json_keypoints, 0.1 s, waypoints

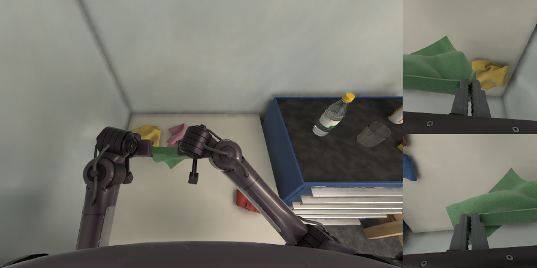R 456 13 1072, 40 0 -92, 1 100 0, 4. L 456 204 1072, 40 0 -92, 0 100 0, 4. Base. Head 0 54. Camera 127 1 1644, 58 0 -81, 0 -100 0
{"right": {"points": [407.8, 13.5, 1182.3, 455.7, 1.4, 1072.3, 455.8, 25.5, 1072.4]}, "left": {"points": [408.5, 204.7, 1182.0, 456.4, 216.5, 1071.9, 456.3, 192.3, 1072.0]}, "base": [0.0, 0.0, 0.000], "head": [0.000, 0.950]}

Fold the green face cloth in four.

{"right": {"points": [437.2, 2.5, 1206.4, 493.1, -7.5, 1100.2, 493.2, 12.5, 1100.3]}, "left": {"points": [437.6, 193.3, 1205.5, 493.7, 203.0, 1099.3, 493.7, 183.0, 1099.4]}, "base": [0.1, 0.8, 0.000], "head": [0.007, 0.948]}
